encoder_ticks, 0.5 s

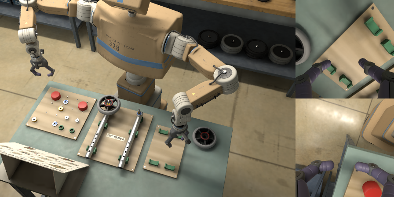R joints 112 71 -126 116 -72 -1 18, 301 -441 46, 1 0 -100, -42 91 0, 37, tips 0 -27 130, 0 27 130. L joints 122 62 -133 114 -71 7 -72, 327 420 81, 0 0 -100, 87 -50 0, 56, tips 0 37 146, 0 -36 146. Torso joints 505. Base. Camera 983 610 1344, -52 -28 -81, -49 87 1
3327,2855,613,3365,1223,2036,2247,37,0,-27,130,0,27,130,3440,2758,534,3348,1243,2123,1227,56,0,37,146,0,-36,146,505,0,0,2048

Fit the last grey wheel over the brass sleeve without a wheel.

3328,2857,613,3367,1223,2035,2247,37,0,-28,130,0,27,130,3441,2760,534,3351,1242,2122,1228,56,0,36,146,0,-36,146,505,-27,31,2148
